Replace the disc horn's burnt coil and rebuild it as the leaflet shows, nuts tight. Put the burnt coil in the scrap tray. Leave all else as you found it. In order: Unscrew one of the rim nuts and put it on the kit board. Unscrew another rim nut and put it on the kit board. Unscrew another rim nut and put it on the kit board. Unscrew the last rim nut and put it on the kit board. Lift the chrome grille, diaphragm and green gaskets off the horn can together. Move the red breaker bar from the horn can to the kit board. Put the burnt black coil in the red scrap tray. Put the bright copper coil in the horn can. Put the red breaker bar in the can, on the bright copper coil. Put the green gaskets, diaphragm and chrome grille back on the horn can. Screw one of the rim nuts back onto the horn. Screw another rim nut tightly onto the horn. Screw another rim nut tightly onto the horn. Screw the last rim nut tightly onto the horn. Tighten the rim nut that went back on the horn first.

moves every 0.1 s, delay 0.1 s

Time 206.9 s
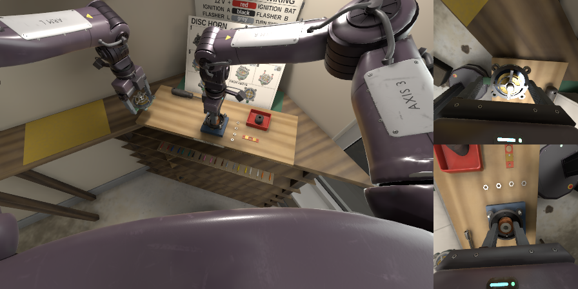C560 R499633358500600501468501405033e556536316 L426624370500600500533500594098e413531299

R501508499
R501506499
R501503498
hold
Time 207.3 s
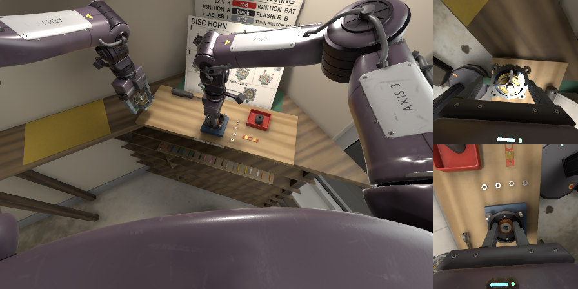C560 R499636358500600500468501405033e556537316 L426624370500600500533500594098e413531299

hold
hold
R501500499499500500510
R501500499499500500507
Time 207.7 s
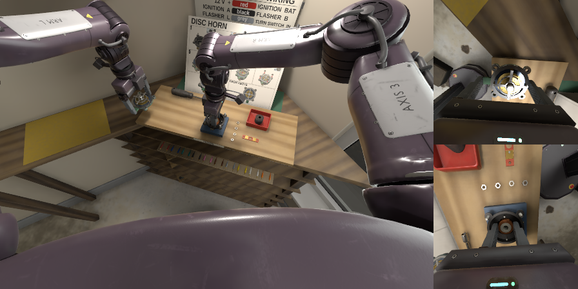C560 R499636358500600500468500405033e555538317 L426624370500600500533500594098e413531299

hold
hold
hold
hold
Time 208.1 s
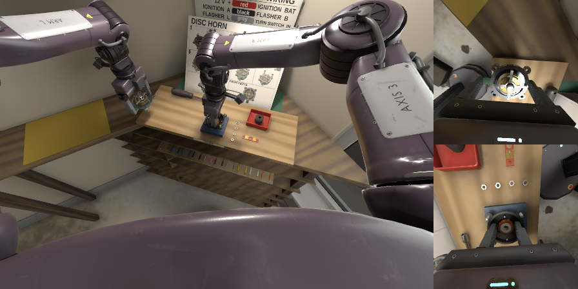C560 R499636358500600500468500405040e555538317 L426624370500600500533500594098e413531299

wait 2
R501492499
R502485498501500500486
R505480497
R510479495
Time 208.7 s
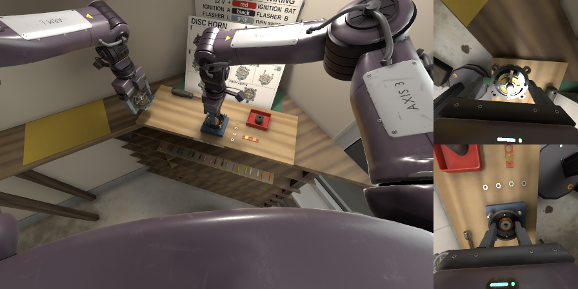C560 R500632357500600500468501405040e556536316 L426624370500600500533500594098e413531299

R520483489
R531491484e531491495
R539496480e538494493
R543498478499501500500e541496490
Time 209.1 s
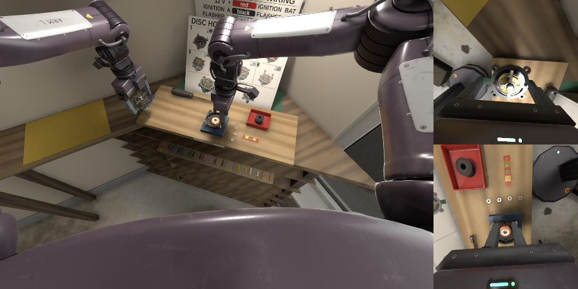C560 R512626351500600501468501405026e571530313 L426624370500600500533500594098e413531299

R544499478e542497487
R542501479e538499486
R535506481500500500500e530503488
R527511486e522506491
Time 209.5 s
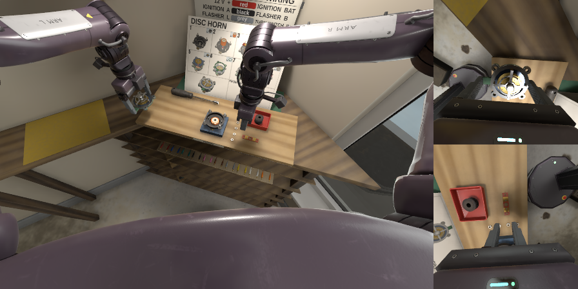C560 R529627343500600500467500406026e588530307 L426624371500600500533500594098e413531299

R517516491e510509497
R508519495e501510502
R502516498
R501511498
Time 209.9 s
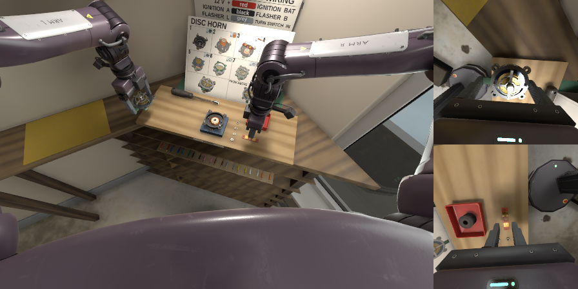C560 R534635341500600500467500406026e592533306 L426624371500600500533500594098e413531299

R500505498
hold
R500499499
hold
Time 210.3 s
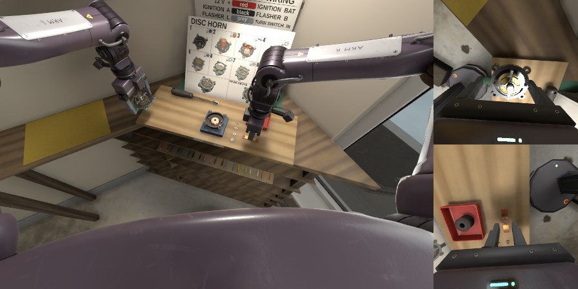C560 R534636340500600500467500406026e592534307 L426624371500600500533500594098e413531299

hold
L500499498
hold
R499499499
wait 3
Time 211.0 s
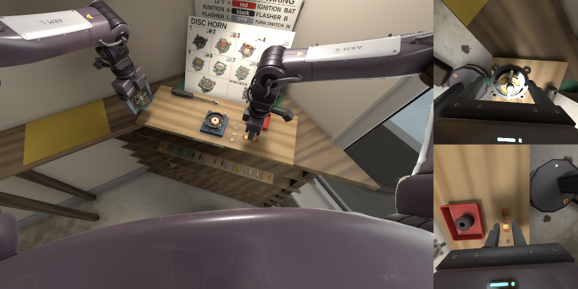C560 R533636341500600500467500406026e591534307 L426624370500600500533500594098e413531299

R501504499
R500509498
R500511498
R500511499
